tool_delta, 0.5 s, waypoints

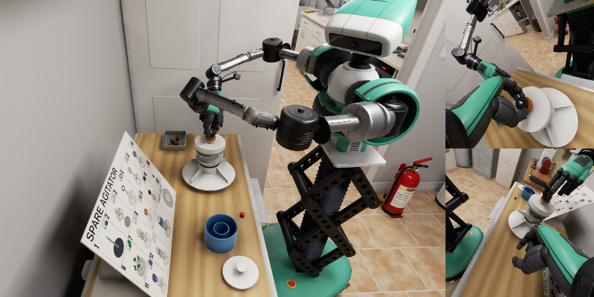R 32 612 1119, 21 98 -2, -9 0 -100, 8, tips 15 30 124, 15 63 125, 6 43 74, -10 40 66, -22 39 60. L -11 539 902, -1 100 0, -46 0 -89, 23, tips 16 -29 123, 24 -67 125, 6 -66 124, -10 -43 56, -22 -42 51. Base. Camera 751, 3 56 83, 100 -6 0

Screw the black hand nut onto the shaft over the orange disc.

R500500500500500500501t500500500i499500500m500500500r500500500l500500500 L501499501500501548485t500479494i498511497m500509497r500501500l501500500 B500500500
